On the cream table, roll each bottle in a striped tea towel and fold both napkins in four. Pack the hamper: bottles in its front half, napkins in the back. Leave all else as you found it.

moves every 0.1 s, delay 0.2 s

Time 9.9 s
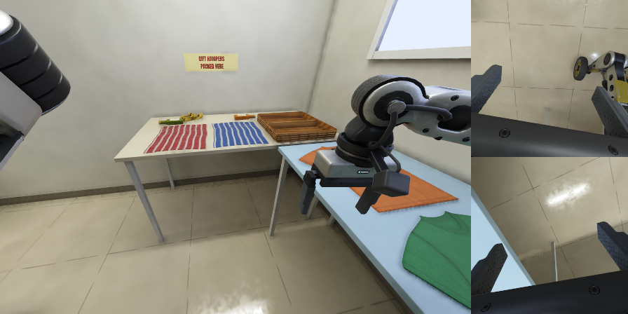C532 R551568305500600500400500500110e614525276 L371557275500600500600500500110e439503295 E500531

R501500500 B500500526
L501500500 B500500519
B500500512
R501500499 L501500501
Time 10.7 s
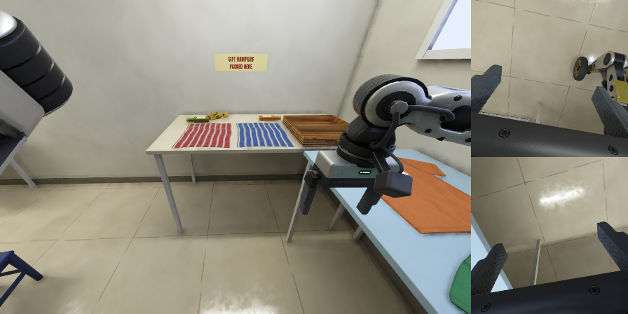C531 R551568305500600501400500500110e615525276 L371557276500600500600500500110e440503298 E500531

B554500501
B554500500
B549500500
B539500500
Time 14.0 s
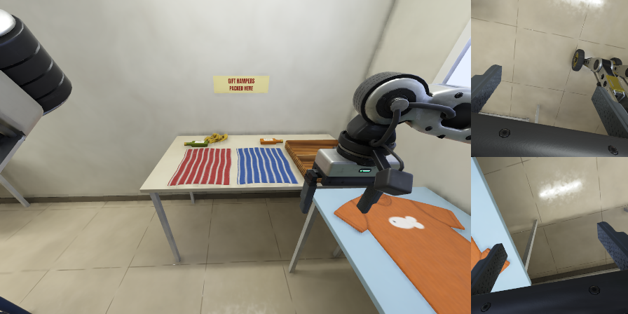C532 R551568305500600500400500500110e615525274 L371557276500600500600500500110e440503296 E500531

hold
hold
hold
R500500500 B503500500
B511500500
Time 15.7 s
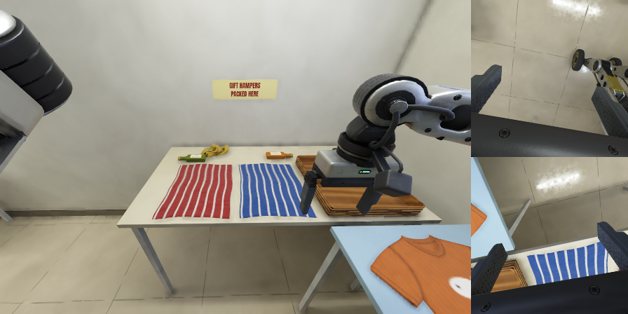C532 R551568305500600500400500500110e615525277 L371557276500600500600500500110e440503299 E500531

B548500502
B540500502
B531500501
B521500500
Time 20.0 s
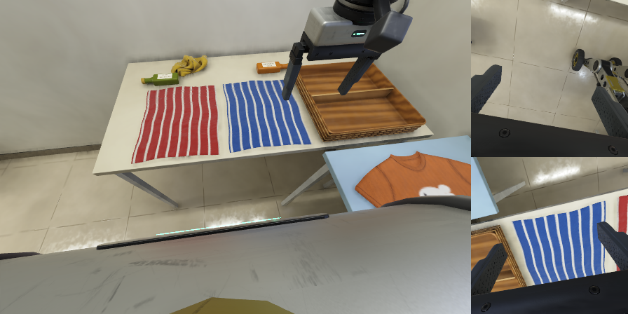C557 R534559318500600500402500479110e603516301 L364548252500600500598500521110e427494286 E488556

hold
hold
hold
hold
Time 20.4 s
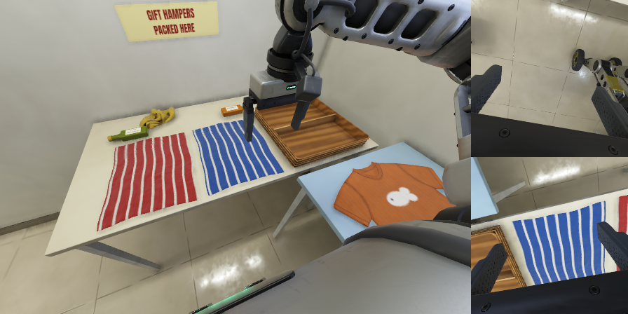C549 R521562320500600500406500466110e592518312 L362550231500600500594500534110e421497273 E480549

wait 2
B500500492
B500500476
R501500500 L501500501 B500500459
B500500446
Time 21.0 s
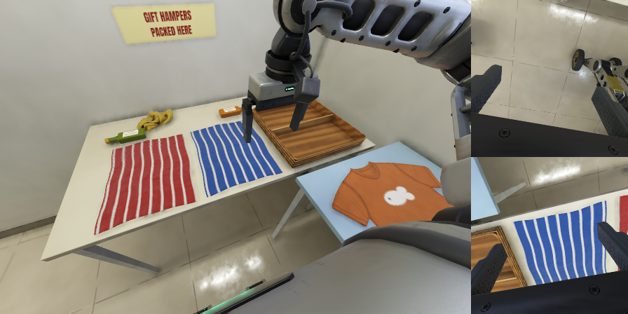C549 R521562320500600500406500466110e593518312 L362550231500600500594500534110e421497273 E480549

R501500500 L500500501 B500500439
L500500501 B500500436
B500500440
B500500449
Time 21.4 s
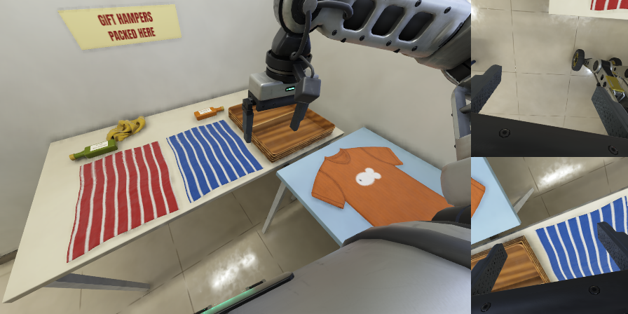C549 R522562320500600500406500466110e593518312 L362550231500600500594500534110e421497273 E480549

B500500463
L499500499 B500500480
R499500500 L499500498 B503500494
B512500501
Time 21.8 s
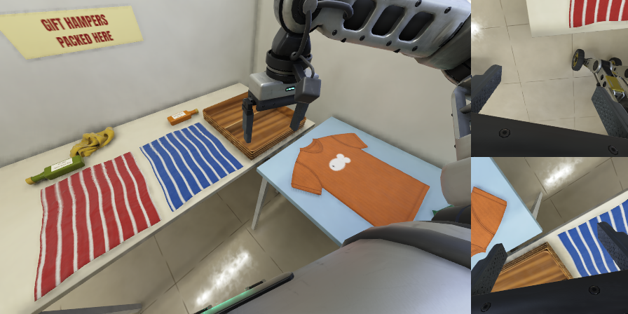C549 R522562319500600500406500466110e592518312 L362550231500600500594500534110e421497273 E480549

B526500502
B539500501
B549500500
B556500500
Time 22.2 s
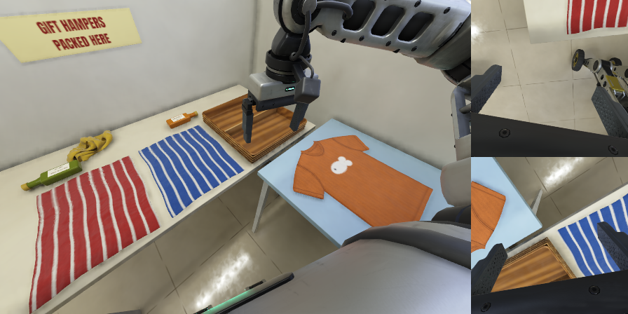C549 R521561320500600500406500466110e592518313 L362550231500600500594500534110e421497274 E480549

B560500500
B561500500
B558500500
B552500500
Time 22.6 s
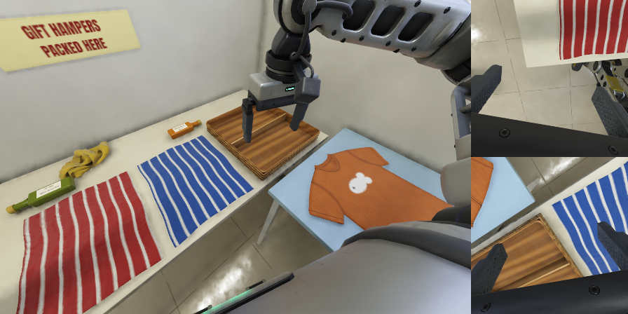C549 R521562320500600500406500466110e592518312 L362550231500600500594500534110e421497273 E480549

B543500500
B531500500
B518500500
B506500502
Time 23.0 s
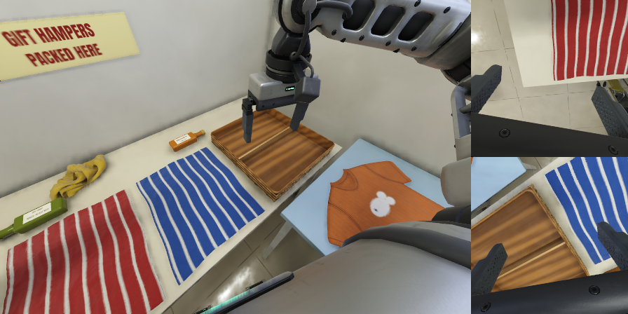C549 R522562319500600500406500466110e593518312 L362550231500600500594500534110e421497273 E480549

B500500510
B499500522
R499500500 L499500499 B500500536
R498500501 L499501499 B500500548
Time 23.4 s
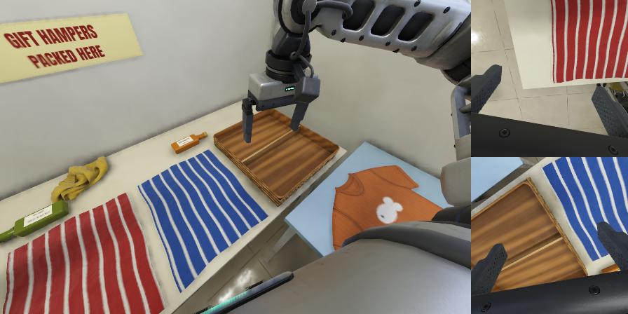C549 R521562320500600500406500466110e592518312 L362550231500600500594500534110e420497274 E480549

B500500558
B500500565
B501500570
L500500500 B501500573
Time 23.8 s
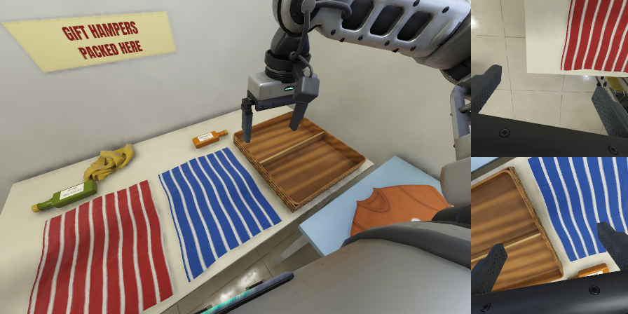C549 R521561320500600500406500466110e592518312 L362550231500600500594500534110e420497273 E480549

R499500500 B500500573
B500500569
B500500563
B500500555
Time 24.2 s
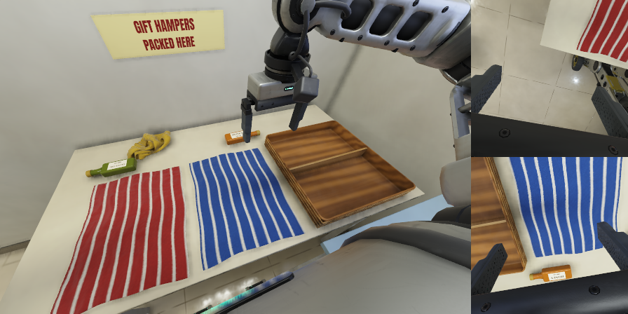C549 R521561320500600500406500466110e592518313 L362550231500600500594500534110e421497273 E480549

B500500545
R501500500 B500500533
L500500501 B500500519
hold
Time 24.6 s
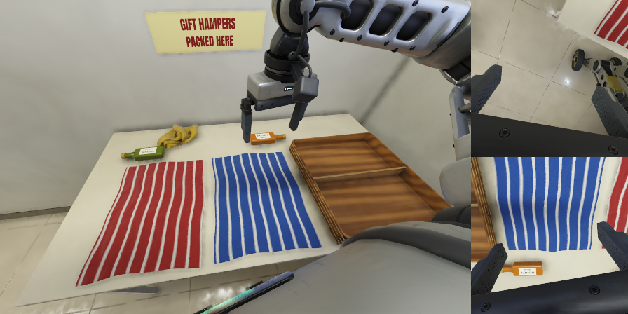C549 R521561320500600500406500466110e592518313 L362550231500600500594500534110e421497273 E480549

R502500500 L501499502
hold
R500500500 L500500500
hold
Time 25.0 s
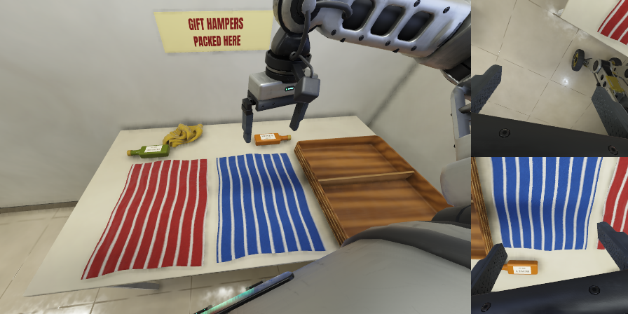C549 R522562320500600500406500466110e592518312 L362550231500600500594500534110e421497273 E480549

hold
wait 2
R500502500 L500502500
R500507500e500507500 L500507500e500507500
R500513500e500514500 L500514500e500514500
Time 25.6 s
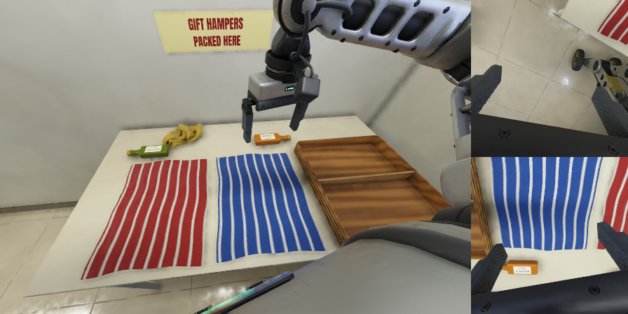C549 R521562320500600500406500466110e592518312 L362550231500600500594500534110e421497273 E480549

R500519500e500519500 L500519500e500519500
R500523500e500521500 L500523500e500521501
R500524500e500521500 L500523500e500521501
R500521500e500520500 L500521500e500520500
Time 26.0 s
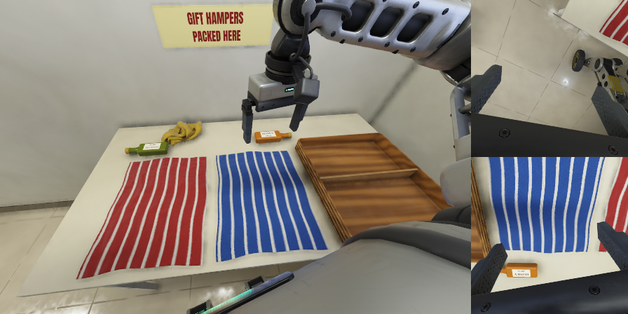C549 R521562320500600500406500466110e592520312 L362551231500600500594500534110e421498274 E480549

R500521500e500521500 L500521500e500521500
R500521500e500521500 L500521500e500521500
R500520500e500521500 L500520500e500521500
R500520500e500521500 L500520500e500521500
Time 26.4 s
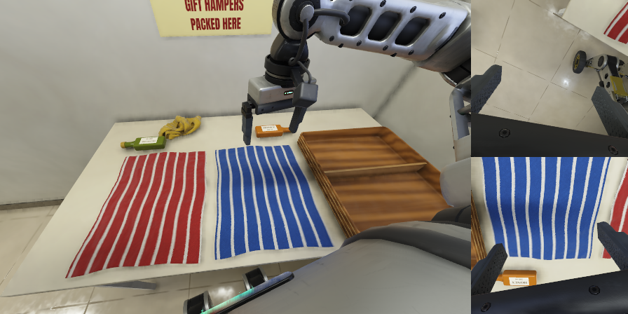C549 R521563320500600500406500466110e592520312 L362552231500600500594500534110e420499274 E480549

R500520500e500521500 L500520500e500520500
R500520501e500520500 L500520500e500519500
R500519500e500519500 L500519500e500519500
R500519500e500519500 L500519500e500520500
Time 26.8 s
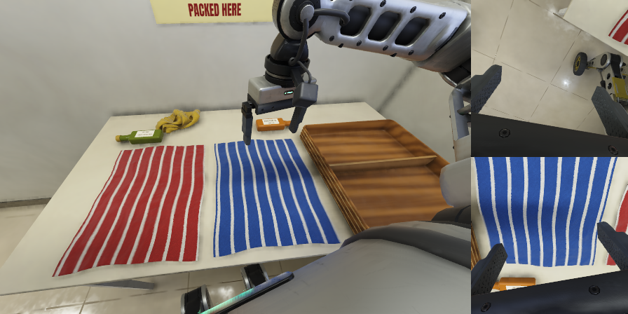C549 R521563320500600500406500466110e592520312 L362552231500600500594500534110e420499274 E480549

R500520500e500520500 L500520500e500520500
R500519500e500519500 L500519500e500519500
R500518500e500518500 L500517500e500518500
R500514500e500516500 L500514500e501517499
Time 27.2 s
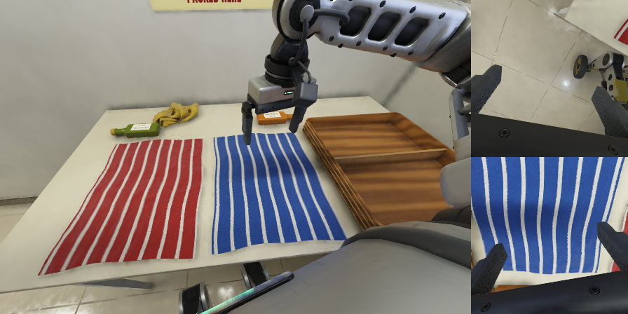C549 R521563320500600500406500466110e592520312 L362552231500600500594500534110e420499274 E480549

R500509500e499512500 L500509500e501513499
hold
hold
hold
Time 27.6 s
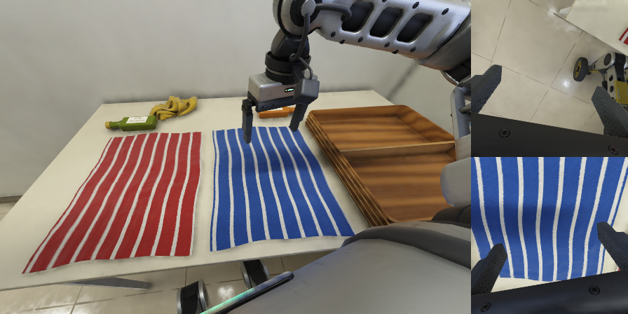C549 R521561320500600500406500466110e592518312 L362550231500600500594500534110e421497273 E480549

hold
hold
R501501502500502500500
R502501505500504500500
R503502510500507501500
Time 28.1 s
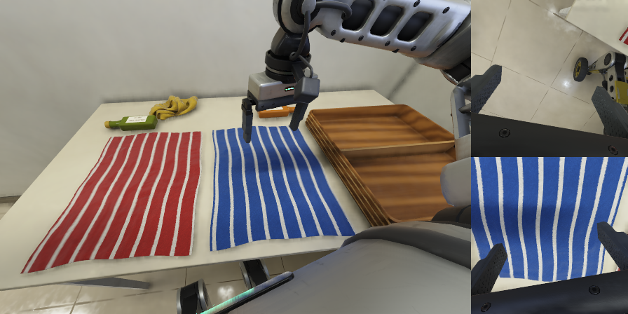C549 R521562320500600500406500466110e592518312 L362550231500600500594500534110e421497273 E480549

R504503513501510501496
R506504516501512501500
R506504518501514501494
R506504520500515501500
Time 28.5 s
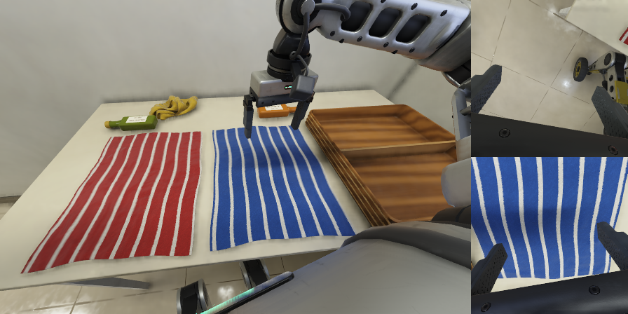C549 R523563324499600501402499478106e594520311 L362550231500600500594500534110e421497273 E480549

R506504520500514501500
R507504519501514501500
R507504519501515500496
R506504519501515500500
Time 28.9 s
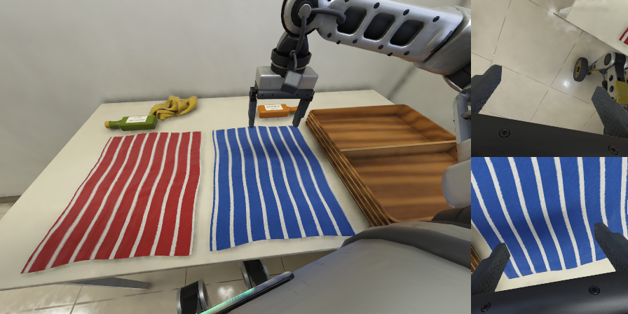C549 R526564333498600502400498500103e595521311 L362550231500600500594500534110e421497273 E480549

R506504519501514501500
R506504519501514501500
R506504520501515501496
R506504520501515501500
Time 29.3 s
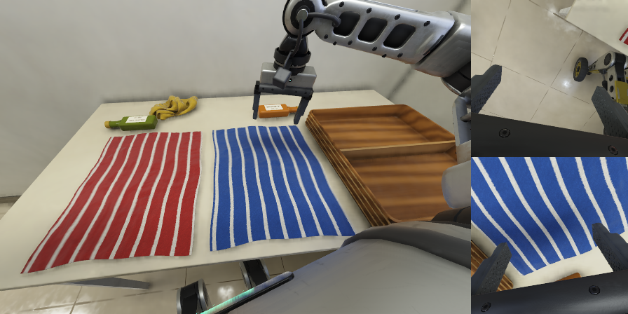C549 R529566341497600503403496522099e595522311 L362550231500600500594500534110e421497273 E480549

R507504519501514501500
R507504519501514501500
R506504519501515501495
R506504519501515501500e498498501
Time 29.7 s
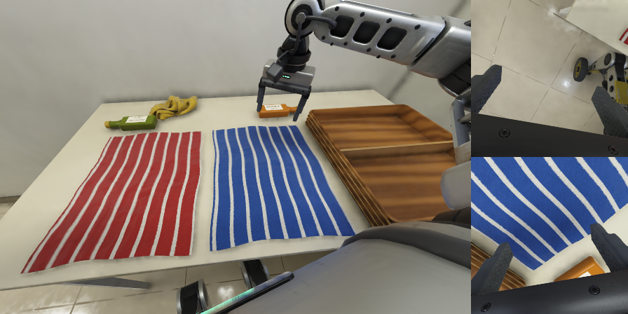C549 R532568350497600505410495543095e595523311 L362550231500600500594500534110e421497273 E480549

R506504519501514501500
R507504520501514501500
R507504520501515501496
R506504519501515501500
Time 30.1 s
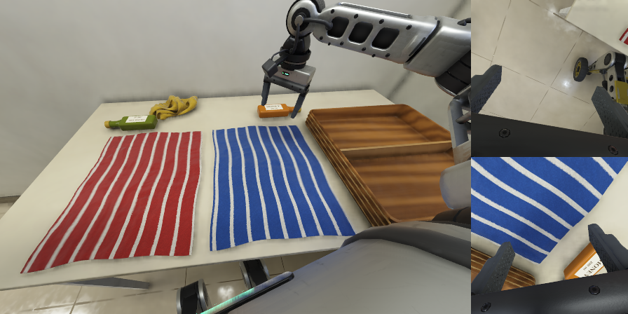C549 R534569359496600507422493562090e594523312 L362550231500600500594500534110e421497273 E480549

R506504519501514501500
R507504519501514501500
R507504519501515501496
R506504520501515501500
